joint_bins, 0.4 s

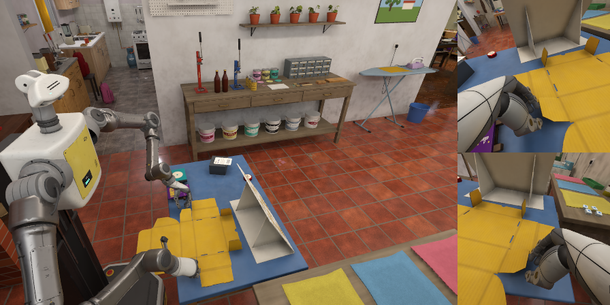R joints 15 57 -60 119 16 -49 88, 475 -214 823, -13 38 -92, 98 -8 -17, 20, tips 16 33 134, 24 69 136, 6 69 135, -11 69 131. L joints 39 60 -97 122 -3 -55 130, 450 166 824, -7 -39 -92, -96 -21 16, 20, tips 16 -32 134, 25 -68 134, 6 -69 135, -11 -69 131. Torso joints 832. Base. Camera 570 -867 1821, 11 83 -54, 99 -13 0

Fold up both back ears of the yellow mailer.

126 128 129 130 126 129 129 50 128 128 128 129 128 128 128 128 128 128 128 128 128 129 128 129 129 131 128 49 128 128 128 129 128 129 128 128 128 128 128 128 128 128 128 128
